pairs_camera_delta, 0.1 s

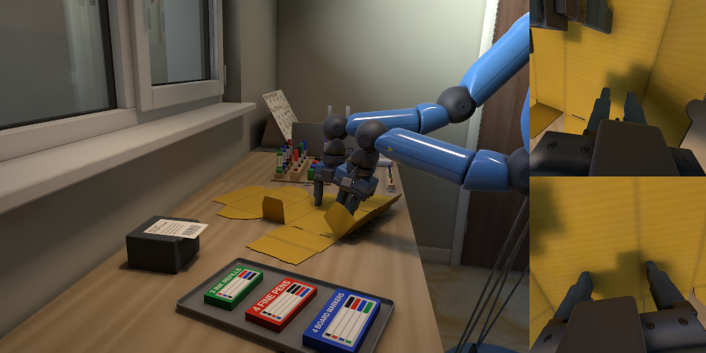R 195 82 1185, -1 96 27, -80 -17 57, 78. L 204 91 1053, -18 82 54, 73 48 -49, 23. Base. Camera 414, 1 -96 -27

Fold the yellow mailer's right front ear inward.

R: position x=+21 y=-30 z=+2 rotation rx=+1.0 ry=+1.5 rz=+2.1 grip=-38 | L: position x=-19 y=-1 z=+7 rotation rx=-7.7 ry=-0.4 rz=-3.1 grip=+29 | base forward=+0 left=+0 turn_left=+0.0
